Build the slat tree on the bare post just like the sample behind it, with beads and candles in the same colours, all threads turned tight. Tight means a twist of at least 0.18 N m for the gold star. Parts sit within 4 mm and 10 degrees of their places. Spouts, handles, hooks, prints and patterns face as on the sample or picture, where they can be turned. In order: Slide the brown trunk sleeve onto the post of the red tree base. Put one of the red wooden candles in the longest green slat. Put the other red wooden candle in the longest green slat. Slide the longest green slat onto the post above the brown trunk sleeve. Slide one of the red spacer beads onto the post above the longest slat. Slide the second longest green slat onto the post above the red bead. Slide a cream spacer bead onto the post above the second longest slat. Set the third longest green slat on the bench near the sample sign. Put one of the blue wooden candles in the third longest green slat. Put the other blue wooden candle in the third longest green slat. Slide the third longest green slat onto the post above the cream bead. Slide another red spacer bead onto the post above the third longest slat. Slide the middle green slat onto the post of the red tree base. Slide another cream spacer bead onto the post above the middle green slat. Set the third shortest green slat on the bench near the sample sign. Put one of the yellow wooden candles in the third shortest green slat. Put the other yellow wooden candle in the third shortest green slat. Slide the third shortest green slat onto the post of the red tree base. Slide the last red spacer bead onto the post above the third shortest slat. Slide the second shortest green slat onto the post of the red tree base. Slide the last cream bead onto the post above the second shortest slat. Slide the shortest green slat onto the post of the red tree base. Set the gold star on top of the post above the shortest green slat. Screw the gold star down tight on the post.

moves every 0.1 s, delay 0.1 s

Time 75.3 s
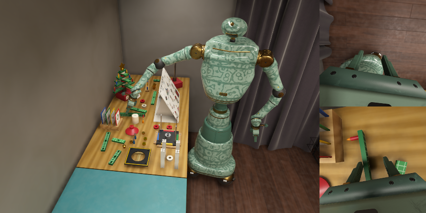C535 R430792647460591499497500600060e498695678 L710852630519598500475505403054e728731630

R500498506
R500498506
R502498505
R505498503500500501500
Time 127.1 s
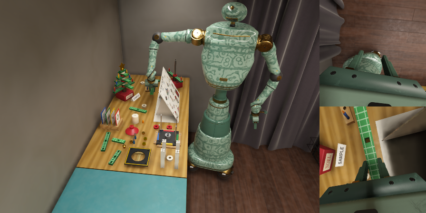C535 R482764694502594534600501493028e496648709 L712833650519598500476505403054e728712659

R485447487500499499500
R481449483501498499500
R479451480501498500500
R477455475500498500500
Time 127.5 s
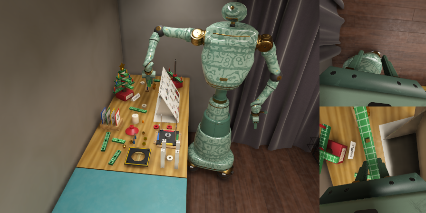C535 R475742688502594534600500495028e499641716 L712833651519598500476505403054e728712659

R476459470
R479464463500498499500
R484469456
R495476451500498500500
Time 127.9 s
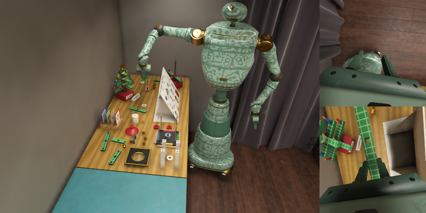C535 R466725674501594534600500498028e497642710 L712833651519598500476505403054e728712659

R506483449500498500500
R515490455
R518496464500499500500
R516499475
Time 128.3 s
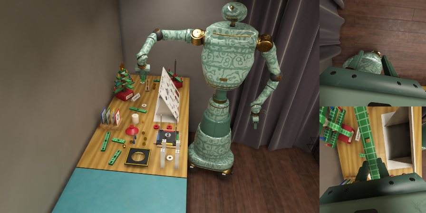C535 R469719655500594534600500500028e494648700 L712833650519598500476505403054e728712659

R511499484
R506500492
hold
hold
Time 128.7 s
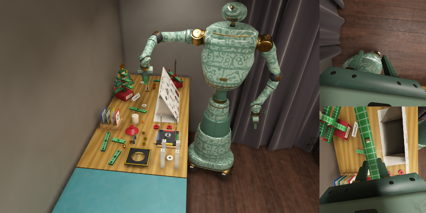C535 R473719648500594534600500500028e494649697 L712833650519598500476505403054e728712659

hold
R500499500 B500500498
B501501492
B502501482
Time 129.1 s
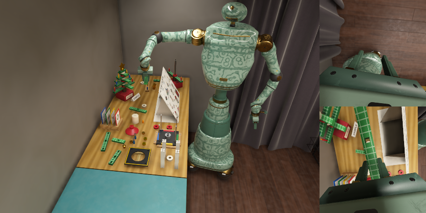C535 R473719650500594534600500499028e494649698 L712833650519598500475505403054e728712658

B503502472
B504503463
B505504455
B506504447
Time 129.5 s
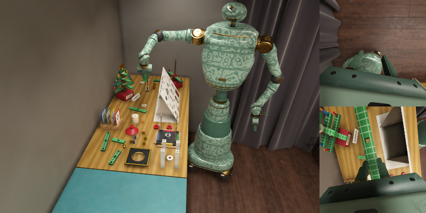C535 R471719664503594533599500489028e498649710 L709833640519598498465505406054e726712646

B507504440
B508505433
B508505427
B509506423
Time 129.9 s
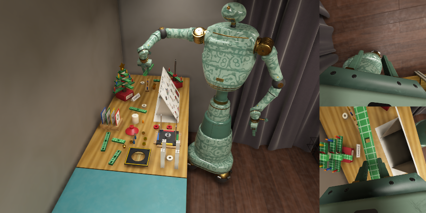C535 R473719692510594532595500470028e507649732 L701833622518598494448505415054e719712625

B509506420
B510506418
B510506417
B510506417
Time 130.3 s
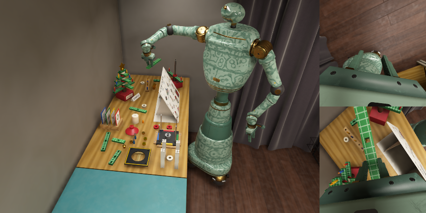C535 R482719725517594529585500448028e525649755 L686833602516598490429505430054e705712601

B509505418
B509505421
B509506424
B508506428
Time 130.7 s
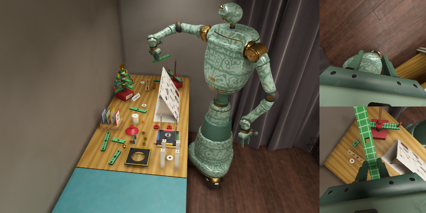C535 R498719755524594524571500429028e547649774 L668832587514598486414505448054e686712581

B507505434
B507504441
B506504448
R500500500 B505503456
